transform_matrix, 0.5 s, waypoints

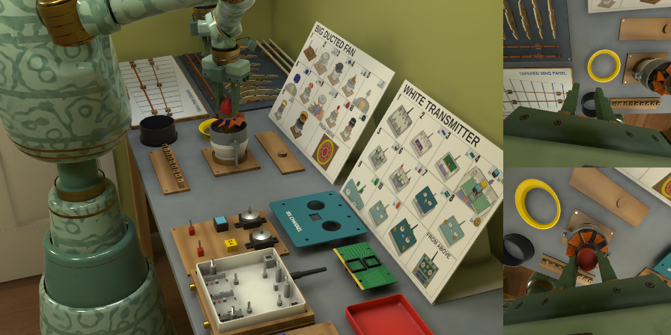R 381 -64 154, -1 -1 -100, 67 -74 0, 35. L 392 150 195, 0 -1 -100, -24 -97 1, 28. Base. Camera 1 -1579 859, 24 84 -49, 95 -29 -3
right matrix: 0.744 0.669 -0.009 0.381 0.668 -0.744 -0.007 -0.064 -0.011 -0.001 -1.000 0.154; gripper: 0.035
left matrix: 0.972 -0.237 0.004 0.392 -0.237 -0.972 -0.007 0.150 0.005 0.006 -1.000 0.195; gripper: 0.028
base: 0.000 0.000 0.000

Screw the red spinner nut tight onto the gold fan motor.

right matrix: 0.744 0.669 -0.004 0.381 0.668 -0.744 -0.012 -0.064 -0.011 0.006 -1.000 0.148; gripper: 0.029
